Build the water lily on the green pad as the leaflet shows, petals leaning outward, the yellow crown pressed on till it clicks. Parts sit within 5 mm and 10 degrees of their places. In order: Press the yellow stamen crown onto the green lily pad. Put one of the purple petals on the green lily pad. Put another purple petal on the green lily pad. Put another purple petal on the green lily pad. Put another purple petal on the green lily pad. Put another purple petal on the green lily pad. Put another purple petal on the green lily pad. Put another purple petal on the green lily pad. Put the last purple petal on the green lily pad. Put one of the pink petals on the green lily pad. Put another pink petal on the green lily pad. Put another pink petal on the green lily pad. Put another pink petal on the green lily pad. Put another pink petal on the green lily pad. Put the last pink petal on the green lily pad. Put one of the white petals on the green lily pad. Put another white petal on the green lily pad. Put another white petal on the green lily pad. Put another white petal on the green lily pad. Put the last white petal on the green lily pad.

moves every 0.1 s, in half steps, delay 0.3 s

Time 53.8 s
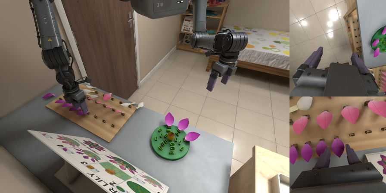C542 R416636379500600500587500451050e399508424 L588607390500600500414500449094e585583475

R500520500
R500512500
hold
hold
R500498500500500500497
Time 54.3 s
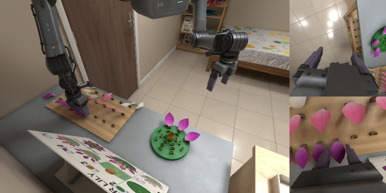C542 R416642379500600500587500451050e401511420 L588607390500600500414500449094e585583475

hold
R500500500
R500500500500500500497
hold
hold
hold
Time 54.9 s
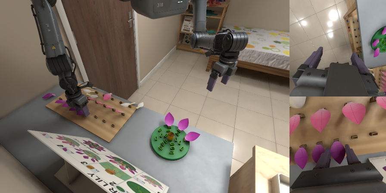C542 R416642379500600500587500451047e401511420 L588607390500600500414500449094e585583475

hold
R500480500
R507460496
R531462483500496500500
R558478467500492500500
R586490452500490500500
R600494445498488500500
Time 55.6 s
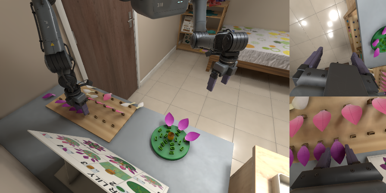C542 R417638378500600500587500451046e400510422 L588607390500600500414500449094e585583475

R608496441498488500500
R608496441498488500500
R608496441498486500500
R606496442500486500500
R606496442500488500500
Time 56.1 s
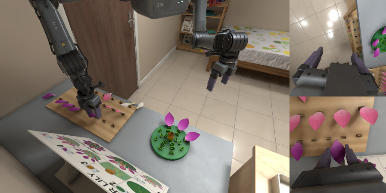C542 R440634366500600499591499459045e406515411 L588607390500600500414500449094e585583475

R606496442498488500500e575522432
R606496442498486500500
R607496439496486501500
R606498444498488500500
R606496444498488500500
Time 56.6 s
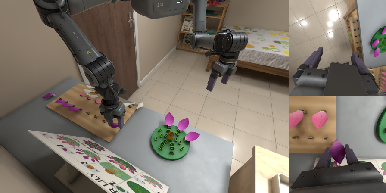C542 R469633350500600498596499471045e424523393 L588607390500600500414500449094e585583475

R606496442498486500500e605512456
R606496442498486502500e615506462
R606496442498488502500e619508474
R602496444498488500500e623508481
R588496454498488500500
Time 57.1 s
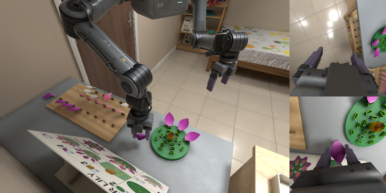C542 R499632334500600496599499484045e450528379 L588607390500600500414500449094e585583475

R571498460498492500500
R547508471498494500500
R529514483
R511514493
R502512498
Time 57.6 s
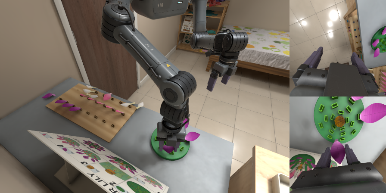C542 R525631321500600496600500494045e482530375 L588607390500600500414500449094e585583475

R500508498
R500504500
hold
hold
hold
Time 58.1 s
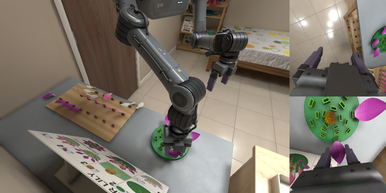C542 R529634319500600495600500496045e490533376 L588607390500600500414500449094e585583475

R500506500502500500500
R500512500504502501500
R500516500
R502516500500500500500
R500516500
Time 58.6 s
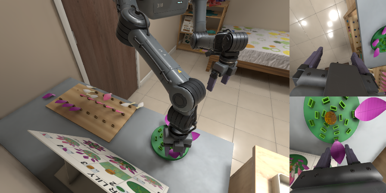C542 R528635319500600496600500495045e491534377 L588607390500600500414500449094e585583475

R498518502
hold
hold
hold
hold
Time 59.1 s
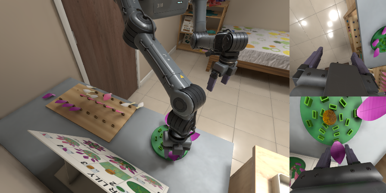C542 R528640319499600497600500495046e496537379 L588607390500600500414500449094e585583475

R500500500500500500510
hold
hold
hold
hold
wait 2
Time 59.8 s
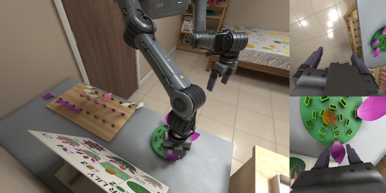C542 R528640319499600497600500495056e496537379 L588607390500600500414500449094e585583475

hold
R495482503500500500497
R484464510500502500500
R456460522500506500500
R431468538502508500500
R411482551502508498500e365474499
R400492557502510498500
R397498560502512500500
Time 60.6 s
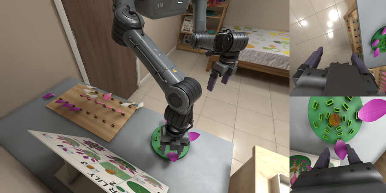C542 R524634321499600496600501493053e483533375 L588607390500600500414500449094e585583475

R395500560502512500500
R394500558502510500497
R394500558504510499500
R396500558502512500500
R396500558502512500500
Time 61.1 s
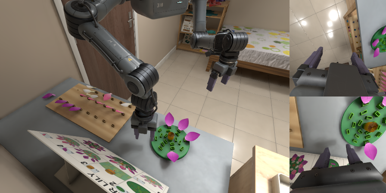C542 R497631336499600496599500483053e447528380 L588607390500600500414500449094e585583475

R394500558502510500500
R396500556502510500500
R394500558502512500500
R394498558502512500500
R394498558500510500500
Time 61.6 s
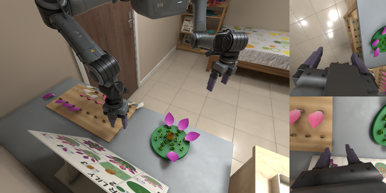C542 R468631351499600498596500473050e421523395 L588607390500600500414500449094e585583475

R396500558500510500500
R396500558502512500500e456470571 Le500500498
R396500556502512500500
R398500556500512498500
R400500555500510500500
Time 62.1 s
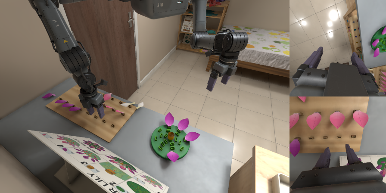C542 R438630367499600499593500463050e405513413 L588607390500600500414500449094e585583475

R412500548502508500500
R429504538502508500500
R449510528500506500500
R469512517
R485510507500502500500
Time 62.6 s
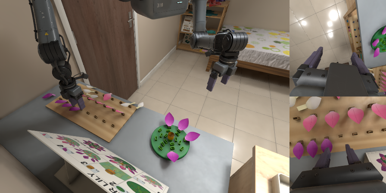C542 R411630382500600500589500454050e397505430 L588607390500600500414500449094e585583475

R496508501
R500506500
R500504500
hold
hold
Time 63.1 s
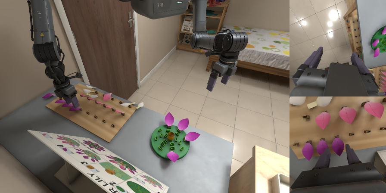C542 R403633386500600500587500451050e397504432 L588607390500600500414500449094e585583475

hold
R500512500
R502526500
R502528502
R500526502
R498524500
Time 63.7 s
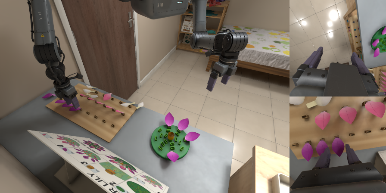C542 R403635386500600500587500451050e397505431 L588607390500600500414500449094e585583475

R498520500
R502512500
R500504500
hold
R500500500500500500497
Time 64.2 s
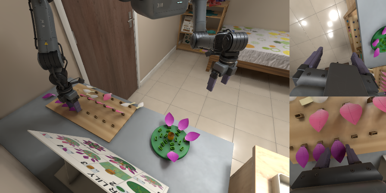C542 R403642386500600500587500451050e398508426 L588607390500600500414500449094e585583475

R500500500500500500496
hold
hold
hold
R500500500500500500497
hold
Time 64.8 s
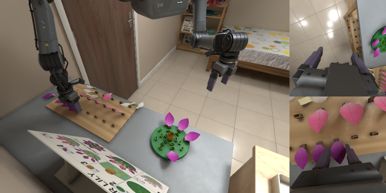C542 R403642386500600500587500451050e399508426 L588607390500600500414500449094e585583475

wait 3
R502476500e491494525
R505448497
R522426489500494500500
R547418479500488500500
R580438464500480500500
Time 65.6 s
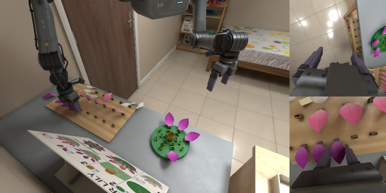C542 R403640386500600500587500451045e398508428 L588607390500600500414500449094e585583475

R605468454500474500500
R617488447500470498500
R617496447500470498500
R615500448500470500500
R617502447500470500500
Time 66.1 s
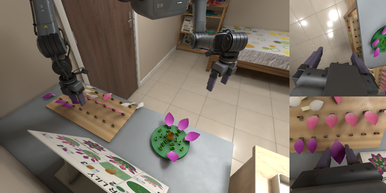C542 R419623379500600499593500464045e397505430 L588607390500600500414500449094e585584475

R617502447500470498500
R615500448498472498500
R615500448498472500500e562530421
R617500447498470500500e574528420
R617498445498470500500
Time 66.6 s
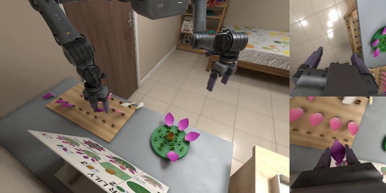C542 R452623365501600499600499492045e407515410 L588607390500600500414500449094e585584475

R616502450498470500500
R617500447498470498500
R615500448498470498500
R615500448498470500500
R616500450498470500500e614508452
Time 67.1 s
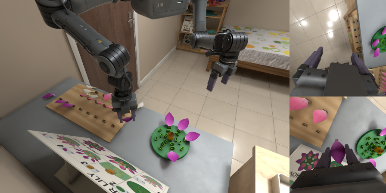C542 R484623350502600498598499520045e428523389 L588607390500600500414500449094e585583475

R617500447498472500500e620502461
R615500448496472501500
R614504450496470501500
R608510451498472498500
R589524460498478498500
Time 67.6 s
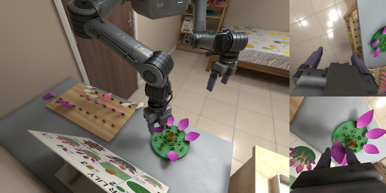C542 R516623336503600497588499547045e458527376 L588607390500600500414500449094e585583475

R565538469498484500500
R535544484498490500500
R515540493498496500500
R499528496
R500514498
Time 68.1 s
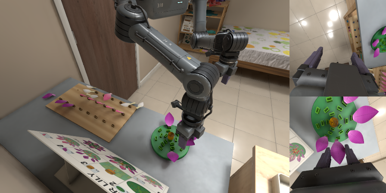C542 R543628325504600497575500566045e493531376 L588607390500600500414500449094e585583475

R500506498
hold
hold
hold
R498506500500500502500
